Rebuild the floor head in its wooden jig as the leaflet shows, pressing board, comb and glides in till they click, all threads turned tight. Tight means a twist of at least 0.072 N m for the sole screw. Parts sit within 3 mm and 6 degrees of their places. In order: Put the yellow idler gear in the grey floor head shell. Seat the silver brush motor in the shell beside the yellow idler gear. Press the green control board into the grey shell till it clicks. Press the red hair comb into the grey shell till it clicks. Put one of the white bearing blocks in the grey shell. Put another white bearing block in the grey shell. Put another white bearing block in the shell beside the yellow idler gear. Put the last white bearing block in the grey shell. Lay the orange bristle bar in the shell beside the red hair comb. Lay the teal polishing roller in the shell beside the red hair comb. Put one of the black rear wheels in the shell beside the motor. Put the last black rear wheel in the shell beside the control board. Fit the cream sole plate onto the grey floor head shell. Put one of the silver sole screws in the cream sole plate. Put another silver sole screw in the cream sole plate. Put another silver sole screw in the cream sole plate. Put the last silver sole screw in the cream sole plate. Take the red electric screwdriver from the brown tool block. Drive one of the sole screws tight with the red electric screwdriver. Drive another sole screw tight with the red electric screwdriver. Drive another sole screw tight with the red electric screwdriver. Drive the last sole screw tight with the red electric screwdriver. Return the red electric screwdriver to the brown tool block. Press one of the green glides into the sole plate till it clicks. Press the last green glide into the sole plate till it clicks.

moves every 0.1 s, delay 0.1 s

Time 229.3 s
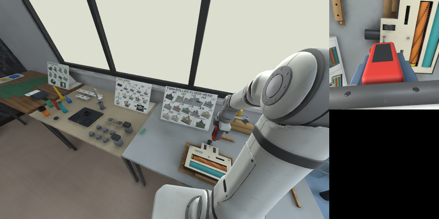C541 R579632348500600500476500403042e551516280

hold
hold
hold
hold
hold
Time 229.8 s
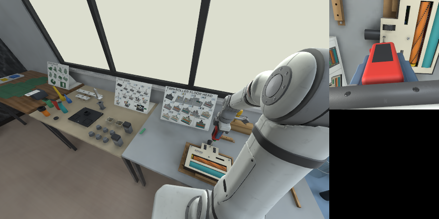C541 R579633348500600500476500403042e551516280

hold
hold
hold
hold
hold
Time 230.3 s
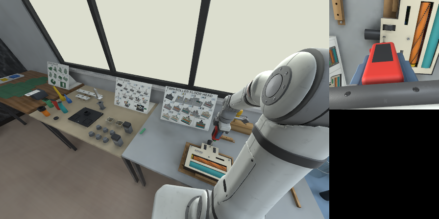C541 R579633348500600500477500403042e551516280

hold
hold
R500503500500501500500
R500500500500500500500
R500499500500497500500
R500498500500495500500
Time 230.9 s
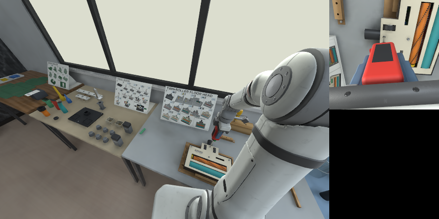C541 R579633348500600500478500402042e551516280

R500496500500496500500
R499494500
R494488500
R487483499
R474485499
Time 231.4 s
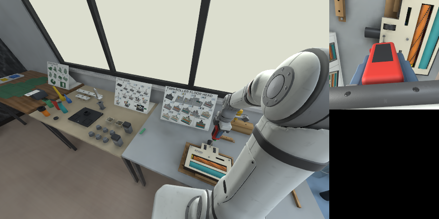C541 R578630348500600500483500401042e550515278

R462492499
R456497499
R455499498
R460499499
R467500499
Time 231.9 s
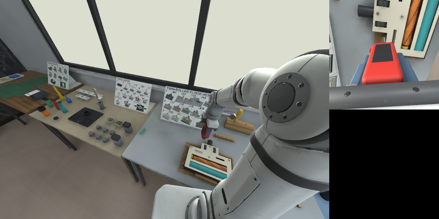C541 R559626347501600500483500401042e545514272

R476501499
R484501499
R491500500
hold
hold
